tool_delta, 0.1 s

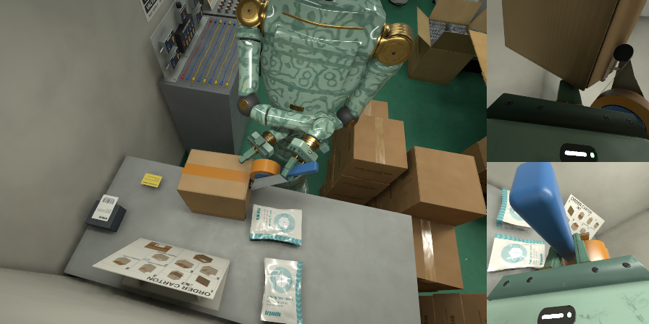R 140 780 379, -58 36 -74, -62 -77 11, 22. L -20 859 485, -77 12 -62, 63 0 -78, 0. Base. Camera 1148, -2 87 49, 100 2 0

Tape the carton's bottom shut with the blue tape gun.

R491496508499500498478 L510501501500504500501 B500500500
